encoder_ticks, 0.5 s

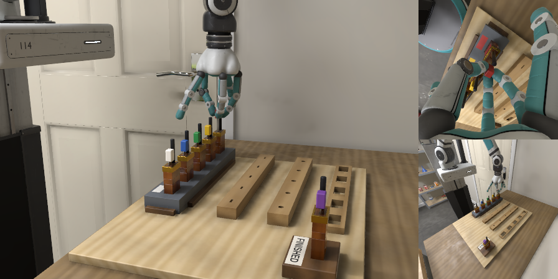R joints -39 32 120 5 29 50, 397 291 146, -4 3 -100, 96 -26 -5, 9, tips 0 -12 147, 91 -30 144, 8 10 147, -7 10 146, -94 -31 143. Torso joints 809. Base. Camera 853 -639 343, -44 86 -25, 89 46 -1
1601,2412,3408,2110,2383,2614,9,0,-12,147,91,-30,144,8,10,147,-7,10,146,-94,-31,143,809,0,0,2048

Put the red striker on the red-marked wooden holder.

1602,2450,3402,2116,2350,2606,0,0,-5,143,92,-30,144,3,3,143,-3,8,144,-94,-31,143,809,0,0,2048
